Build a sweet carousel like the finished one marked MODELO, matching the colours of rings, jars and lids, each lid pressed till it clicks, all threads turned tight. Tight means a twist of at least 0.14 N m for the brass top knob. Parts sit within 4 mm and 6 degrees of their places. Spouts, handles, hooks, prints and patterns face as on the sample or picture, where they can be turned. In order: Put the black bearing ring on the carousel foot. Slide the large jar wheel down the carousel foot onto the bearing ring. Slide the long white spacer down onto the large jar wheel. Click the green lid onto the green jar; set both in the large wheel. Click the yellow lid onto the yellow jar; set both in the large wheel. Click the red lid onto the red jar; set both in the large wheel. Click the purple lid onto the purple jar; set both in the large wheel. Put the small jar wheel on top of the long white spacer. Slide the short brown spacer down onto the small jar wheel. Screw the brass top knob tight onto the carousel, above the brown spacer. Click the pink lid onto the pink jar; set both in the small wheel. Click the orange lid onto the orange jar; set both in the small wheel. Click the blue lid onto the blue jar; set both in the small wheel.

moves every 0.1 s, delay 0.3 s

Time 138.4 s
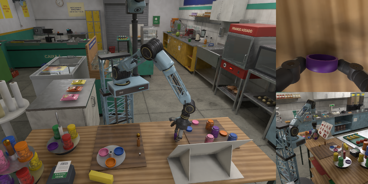C526 R573712492484599501512500599049t500462676i530612668m500535678r470609669e518550517

R490499501498500477500
R490501501498500479500i500495503
R490501501499500486500i500494503
R490502501
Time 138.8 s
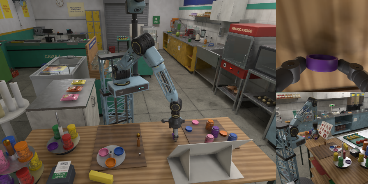C526 R570712492511599498512501599049t500462676i530605672m500535678r470605672e507544515

R492503501500500503500
R493505501501500508500
R495507501502500514500i500498501
R495508500502500518500
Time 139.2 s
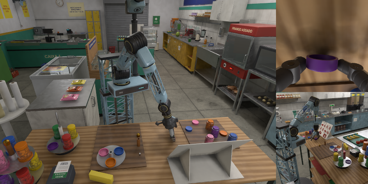C526 R566712493530595496512500599049t500462676i530597675m500535678r470605672e498543512

R497508500502500519500
R499506501502500516500
R499504500501500510500
hold
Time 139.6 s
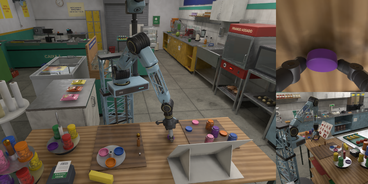C526 R563715493511599498512500599049t500462676i530596676m500535678r470605672e506544515

hold
hold
hold
Rt500503499m500495499r500501499
